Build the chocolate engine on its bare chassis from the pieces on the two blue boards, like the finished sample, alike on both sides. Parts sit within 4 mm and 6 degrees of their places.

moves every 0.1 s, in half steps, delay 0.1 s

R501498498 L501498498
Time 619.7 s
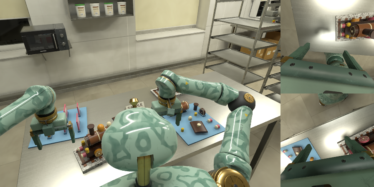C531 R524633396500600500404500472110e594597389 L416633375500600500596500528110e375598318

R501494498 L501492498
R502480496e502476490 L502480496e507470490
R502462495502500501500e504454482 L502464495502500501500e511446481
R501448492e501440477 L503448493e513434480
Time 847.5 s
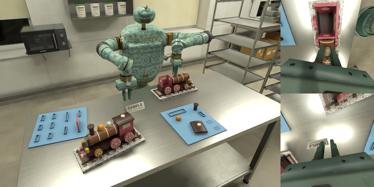C531 R480645473500600499410500457020e440588534 L562646549500600500484500599021e622587589

L499502502
hold
hold
hold
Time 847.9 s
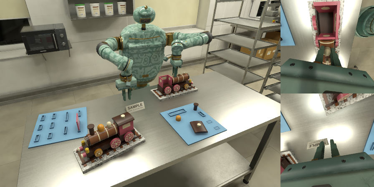C531 R480645473500600499410500457020e440588534 L562646549500600500483500599021e622587589

hold
hold
L500500500500500500510
hold
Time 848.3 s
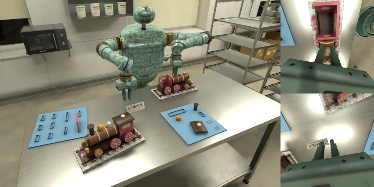C531 R480645473500600499410500457020e440588534 L562646549500600500483500599021e622587589

hold
hold
hold
L501492503
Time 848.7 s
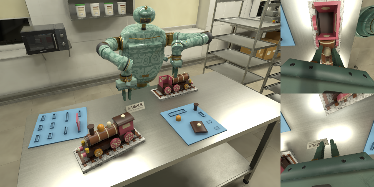C531 R480645473500600499410500457020e440588534 L562646549500600500483500599031e622587589

L500484504
L501468503
L503454499
L515454491
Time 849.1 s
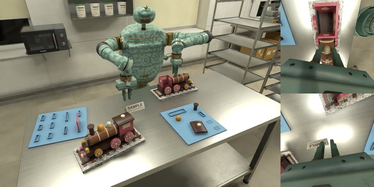C531 R480645473500600499410500457020e440588534 L563642549500600500483500599031e622583590

L532470481500502500514
L551490468500504500500
L567506457500504500500
L578518451500506500500
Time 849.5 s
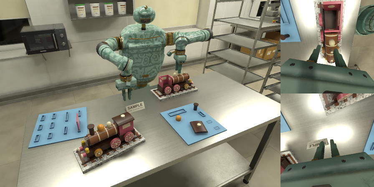C531 R480645473500600499410500457020e440588534 L571637544500600500485500599045e624584593

L582522448498506499500
L583526449498506499500
L581526450
L575524454499504497500
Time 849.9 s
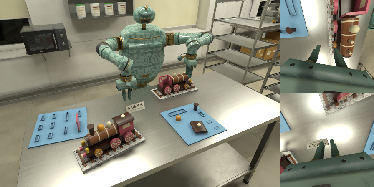C531 R480645473500600499410500457020e440588534 L588642533500600500489500599045e627591594

L564520458499504497500
L547514468498504499500
L530508481
L515504491
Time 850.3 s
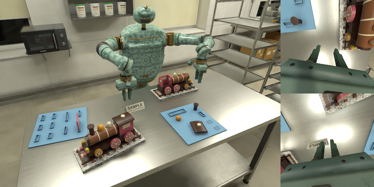C531 R480645473500600499410500457020e440588534 L601646525500600501492499600045e626594593

hold
L500500500
hold
hold
hold
